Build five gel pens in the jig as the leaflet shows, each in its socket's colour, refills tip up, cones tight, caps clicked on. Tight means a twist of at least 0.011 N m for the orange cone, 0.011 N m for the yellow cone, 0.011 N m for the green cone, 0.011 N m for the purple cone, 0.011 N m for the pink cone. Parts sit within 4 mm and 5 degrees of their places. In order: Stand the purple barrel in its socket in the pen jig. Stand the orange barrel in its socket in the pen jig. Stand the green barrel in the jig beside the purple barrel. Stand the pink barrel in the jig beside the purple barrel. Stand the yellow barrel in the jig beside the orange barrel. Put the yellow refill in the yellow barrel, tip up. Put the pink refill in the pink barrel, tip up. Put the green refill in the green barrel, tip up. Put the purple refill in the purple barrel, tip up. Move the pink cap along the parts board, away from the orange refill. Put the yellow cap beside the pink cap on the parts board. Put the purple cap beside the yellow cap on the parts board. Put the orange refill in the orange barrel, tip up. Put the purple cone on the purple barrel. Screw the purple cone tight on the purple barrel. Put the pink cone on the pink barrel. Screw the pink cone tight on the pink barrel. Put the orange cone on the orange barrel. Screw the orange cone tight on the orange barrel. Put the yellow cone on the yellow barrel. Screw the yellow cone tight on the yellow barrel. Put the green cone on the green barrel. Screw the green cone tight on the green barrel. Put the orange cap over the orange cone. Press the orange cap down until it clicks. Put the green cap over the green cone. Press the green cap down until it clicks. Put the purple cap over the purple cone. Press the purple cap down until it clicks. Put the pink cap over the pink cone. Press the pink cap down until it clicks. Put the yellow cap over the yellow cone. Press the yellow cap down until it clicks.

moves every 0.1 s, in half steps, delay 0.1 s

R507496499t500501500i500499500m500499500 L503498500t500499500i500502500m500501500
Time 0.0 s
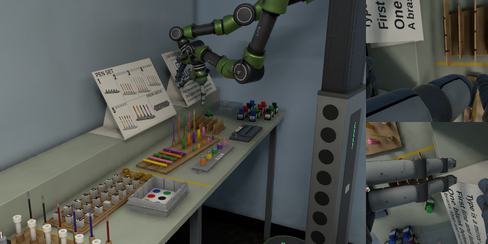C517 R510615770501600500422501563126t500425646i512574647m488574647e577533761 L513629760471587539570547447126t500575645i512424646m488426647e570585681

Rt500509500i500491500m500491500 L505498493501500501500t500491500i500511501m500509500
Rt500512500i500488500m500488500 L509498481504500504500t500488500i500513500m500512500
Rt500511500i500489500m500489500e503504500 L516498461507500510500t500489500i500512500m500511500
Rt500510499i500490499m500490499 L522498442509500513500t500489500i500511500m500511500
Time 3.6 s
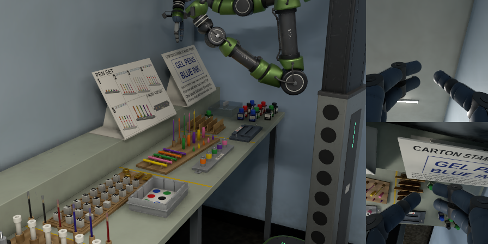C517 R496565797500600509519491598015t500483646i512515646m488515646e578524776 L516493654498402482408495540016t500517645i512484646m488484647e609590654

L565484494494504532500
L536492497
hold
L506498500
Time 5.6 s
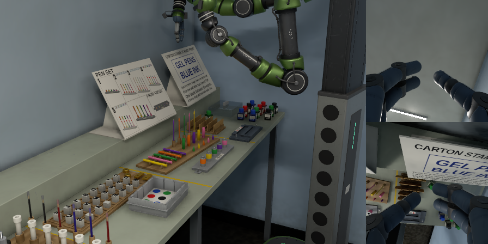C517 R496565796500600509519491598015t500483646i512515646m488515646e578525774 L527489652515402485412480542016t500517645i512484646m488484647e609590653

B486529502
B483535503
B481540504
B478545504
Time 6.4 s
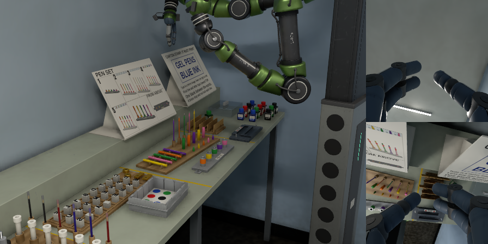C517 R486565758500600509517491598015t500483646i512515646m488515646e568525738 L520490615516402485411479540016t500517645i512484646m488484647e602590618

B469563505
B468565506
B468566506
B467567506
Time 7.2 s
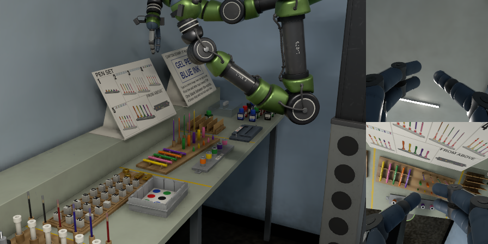C517 R471565694500600509514491599015t500483646i512515646m488515646e554525677 L509490552517402485410479537016t500517645i512484646m488484647e591590558

B469563506
B471561505
B473558505
B474554505
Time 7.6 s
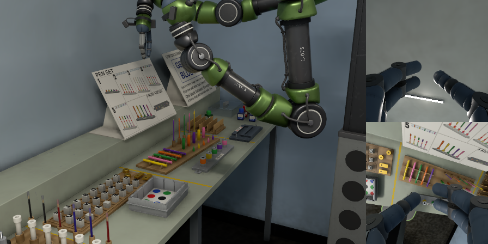C517 R464565662499600509512491599015t500483646i512515646m488515646e547525647 L504490520517403486409479536016t500517645i512484646m488484647e587590528

B475549505
B478545504
B481540503
B483535503
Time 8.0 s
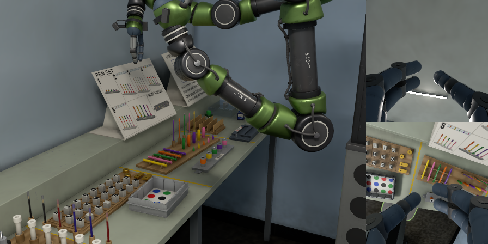C517 R459565637499600509511491599015t500483646i512515646m488515646e542525623 L501490496517402486409479535016t500517645i512484646m488484647e584590504

B485530503
B488524502
B492518501
B495511501
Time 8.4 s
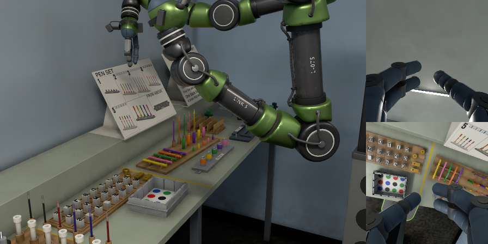C517 R456565623499600509510491599015t500483646i512515646m488515646e540525608 L500490482517402486408479534016t500517645i512484646m488484647e582590490

B498505501
hold
hold
hold
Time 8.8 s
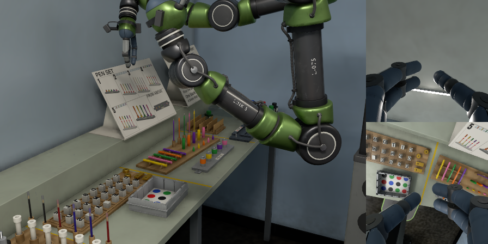C517 R455565618499600509510491599015t500483646i512515646m488515646e539525605 L499490477517402486408479534016t500517645i512484646m488484647e581590487

hold
hold
R504498496
R504506499e499500501 L504506499e496508498
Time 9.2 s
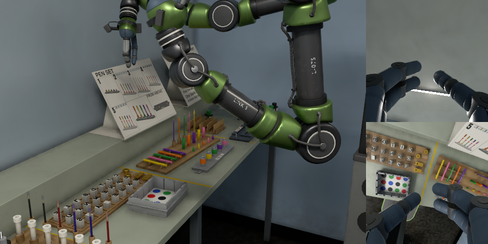C517 R455565618499600509510491599015t500483646i512515646m488515646e539525604 L499490478517402486408479534016t500517645i512484646m488484647e581590487

R506516503e499510501 L504514502e496518498
R506528503e499522501 L504528504e496530498
R504536502e499534501 L503538503e496540498
R503548500e499544501 L504548502e499548499
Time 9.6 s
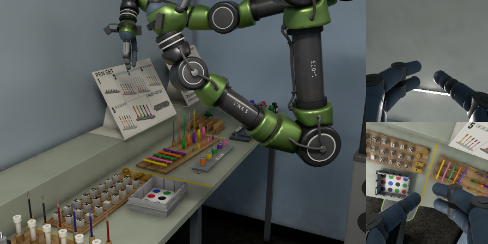C517 R456568618499600509510491599015t500483646i512515646m488515646e539527604 L499492477517402486408479534016t500517645i512484646m488484647e581592487

R504558499e500550500 L504558499e501552499
R504562499e500552500 L504562499e503552500
R504560499e500552500 L504562499e503552500
R504556502e499550501 L503556500e500554500
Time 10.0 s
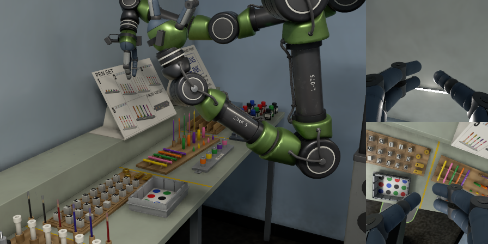C517 R455577618499600509510491599015t500483646i512515646m488515646e539536604 L499501478517402486408479534016t500517645i512484646m488484647e582600487

R504554502e499548501 L503554500e497554500
R504550502e499548501 L503550500e496554498
R504550499e499548501 L504550499e497554500
R504548499e499548501 L504548499e496554498
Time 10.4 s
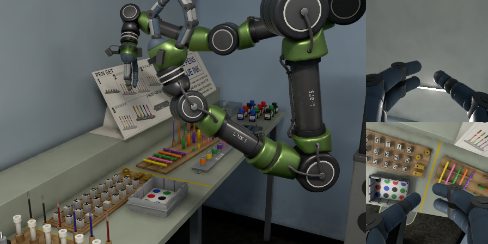C517 R455587618499600509510491599015t500483646i512515646m488515646e539545604 L499511478517402486408479534016t500517645i512484646m488484647e582609487

R504550499e499548501 L504552499e497554500
R504550499e499548501 L504550502e496554498
R503552500e499548501 L504554502e499554499
R503550500e499548501 L504550502e496554498
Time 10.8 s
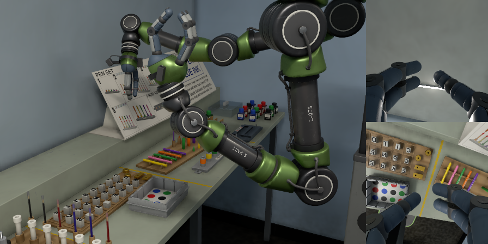C517 R456595618499600509510491599015t500483646i512515646m488515646e539554604 L499520478517402486408479534016t500517645i512484646m488484647e582618487

R503552500e499548501 L504552499e497554500
R504552499e499550501 L504554499e497554500
R504554499e499552501 L504554499e499554499
R506554500e499550501 L503554500e497554500
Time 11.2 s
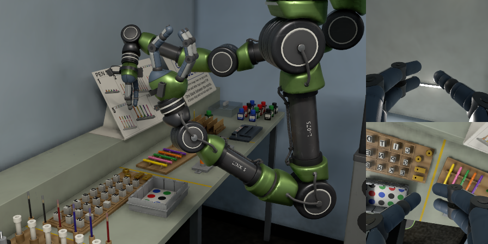C517 R455605618499600509510491599015t500483646i512515646m488515646e539563604 L499529478517402486408479534016t500517645i512484646m488484647e582627487

R506550500e499548501 L503548500e496554498
R504550502e499548501 L503550500e496552498
R503548500e499546501 L503548500e496554498
R503550500e499548501 L503552500e497554500
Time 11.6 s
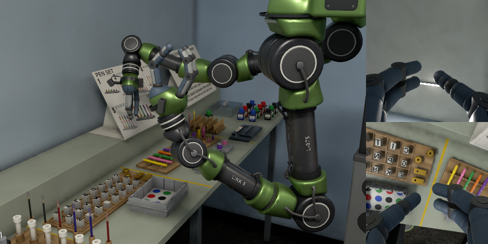C517 R456614618499600509510491599015t500483646i512515646m488515646e539572604 L499538478517402486408479534016t500517645i512484646m488484647e582636487

R504550499e499548501 L503552500e497554500
R504550499e499548501 L504552499e499554499
R504548499e499548501 L504548499e496554498
R503542500e499544501 L504542499e493556498
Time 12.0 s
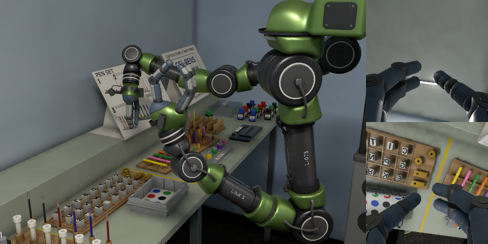C517 R456622618499600509510491599015t500483646i512515646m488515646e539581604 L499547478517402486408479534016t500517645i512484646m488484647e582645487

R503532500e499538501 L504532502e490550498
R503520500e499524501 L503522500e493534498
hold
hold
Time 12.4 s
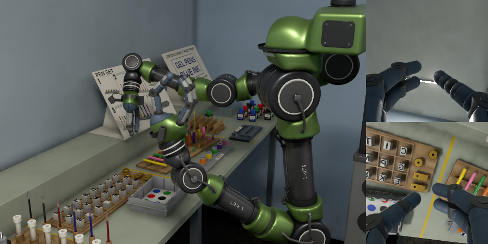C517 R455629618499600509510491599015t500483646i512515646m488515646e539588604 L499553478517402486408479534016t500517645i512484646m488484647e581653487

hold
R517506522499508496500
R530510551500518492500
R547514590498532489500
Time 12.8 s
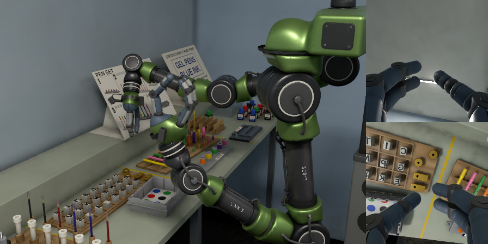C517 R456629619500600509510491599015t500483646i512515646m488515646e539589605 L499554477517402486408479534016t500517645i512484646m488484647e581654487

R557514619495540491500
R562512641490542501500
R564514653487538512500
R573520653489532518500
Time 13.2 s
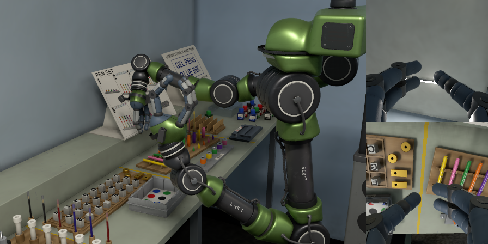C517 R464632636506600506530492595015t500483646i512515646m488515646e543591614 L499554478517402486408479534016t500517645i512484646m488484647e581654487

R587532643494528517500
R605544623497522511500
R616556606499520501500
R608572580499516496500
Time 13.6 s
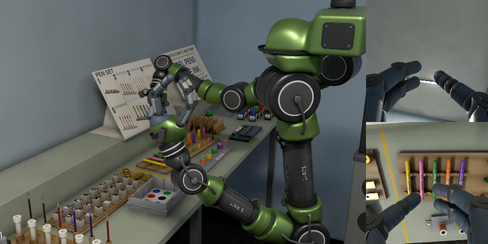C517 R477636661497600500546501589015t500483646i512515646m488515646e555601627 L499554478517402486408479534016t500517645i512484646m488484647e581654487

R588586555499512493500
R557586529 L501500499
R529572511
R510546502501502499500
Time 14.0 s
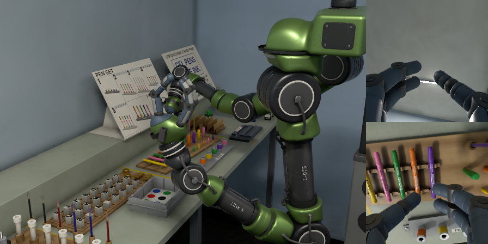C517 R493650672500600499553501585015t500483646i512515646m488515646e565611630 L500554478517402486408479534016t500517645i512484646m488484647e581654487

hold
hold
hold
hold
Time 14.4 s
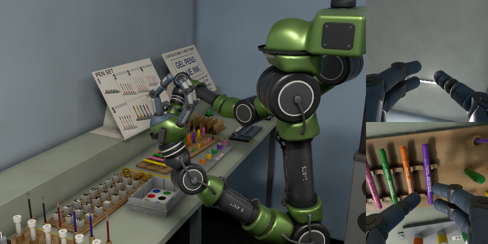C517 R494656672500600500554500584015t500483646i512515646m488515646e567613630 L499554478517402486408479534016t500517645i512484646m488484647e581654487

hold
hold
R499498499
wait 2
R500498497
hold
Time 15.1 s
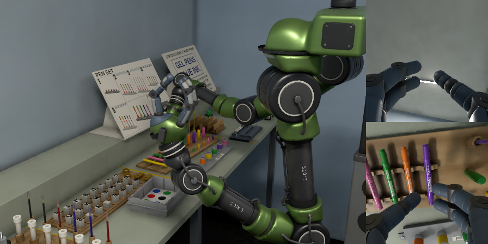C517 R494656672500600500554500584015t500483646i512515646m488515646e566613630 L499554478517402486408479534016t500517645i512484646m488484647e581654487

hold
R501516501
R501536504500498500500
R503554506
R503560506
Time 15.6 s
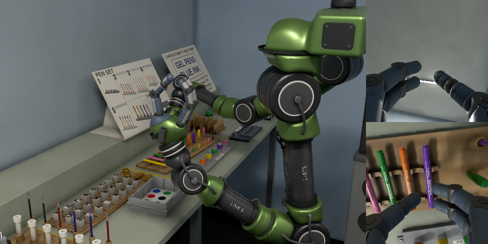C517 R493659673500600500553500585015t500483646i512515646m488515646e566613630 L499554478517402486408479534016t500517645i512484646m488484647e581654487

R501556504500498503500
R501546501
R501530499
hold
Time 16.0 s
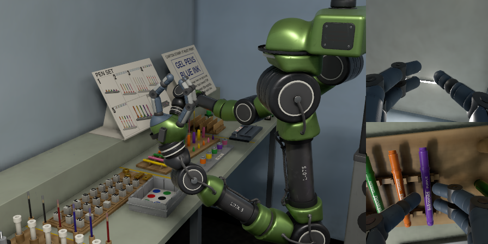C517 R493669674500600499553501585015t500483646i512515646m488515646e567613630 L499554478517402486408479534016t500517645i512484646m488484647e581654487

hold
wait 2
Rt500506500i500496500m500496500
hold
Ri500495500m500495500
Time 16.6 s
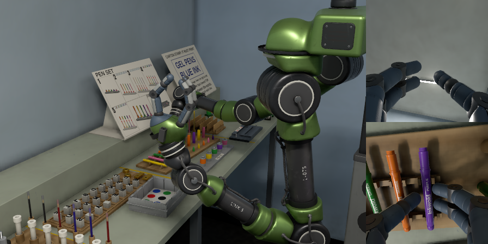C517 R493670674499600500552501585014t500484646i512515646m488515646e567613630 L499554478517402486408479534016t500517645i512484646m488484647e581654487

Rt500503500i500495500m500495500
Rt500503498i500498499m500499499
Rt500504498m500499499
hold
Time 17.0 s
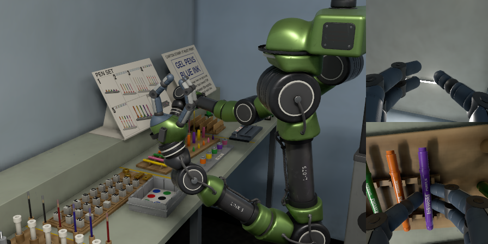C517 R493670674499600500553501585008t500487646i512512647m488512647e567613630 L499554478517402486408479534016t500517645i512484646m488484647e581654487

Rm500498499
R501488499
R504470499501500501500
R514450501507500510500
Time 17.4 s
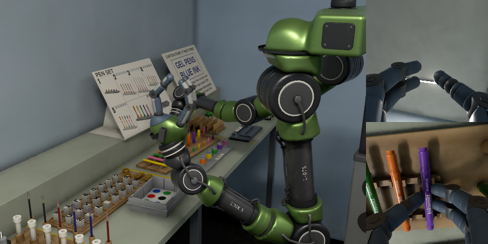C517 R493670674499600500552501585008t500488645i512513647m488513646e567613630 L499554478517402486408479534016t500517645i512484646m488484647e581654487

R533440500513500523500
R550436501520498533500
R571442500526498546500
R590452504531496558500
